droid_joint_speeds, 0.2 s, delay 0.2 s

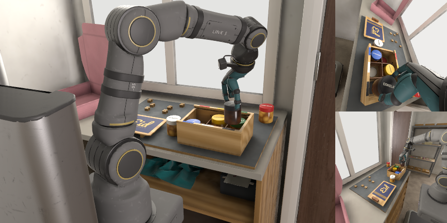R joints 21 8 -11 97 25 71 -83, 415 -151 150, -18 -17 -97, 71 66 -24, 29, tips 13 11 104, 12 68 105, 5 38 52. Torso joints 472. Base. Camera -398 -376 500, 81 43 -40, 45 -89 -6

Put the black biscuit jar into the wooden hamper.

[0.03, 0.13, 0.02, 0.33, 0.15, -0.40, -0.27, 0.83, 0.000, 0.000, 0.000, 0.000, 0.000, 0.000, 0.000, 0.000, 0.000, 0.000, 0.000, 0.000, 0.00]
